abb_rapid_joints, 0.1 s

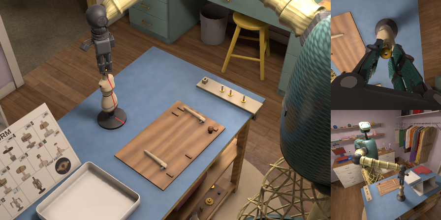R joints 110 44 54 86 107 70 11, 824 -329 312, 1 1 -100, 39 -92 0, 23. Torso joints 824. Base. Camera 445 940 1400, 8 -69 -72, -100 -9 -2
MoveAbsJ [109.6,43.7,54.0,85.9,107.2,69.9,11.3], vmax, fine, tool0;
g_MoveTo 23.2;
Set_torso [824.4];
Set_base [0.0,0.0,0.0];

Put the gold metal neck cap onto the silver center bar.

MoveAbsJ [108.9,43.3,54.0,85.3,107.0,69.2,11.2], vmax, fine, tool0;
g_MoveTo 0.2;
